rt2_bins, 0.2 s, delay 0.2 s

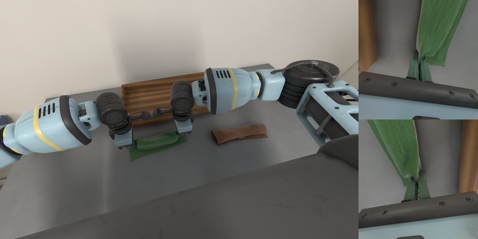R 458 -101 20, 3 1 -100, 100 1 3, 4. L 457 99 20, 3 0 -100, -100 0 -3, 3. Base. Head -14 52. Camera 159 -19 501, 60 -15 -78, -25 -97 0

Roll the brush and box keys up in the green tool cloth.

0 126 128 129 128 105 128 245 126 128 128 129 105 128 247 128 128 128 128 128
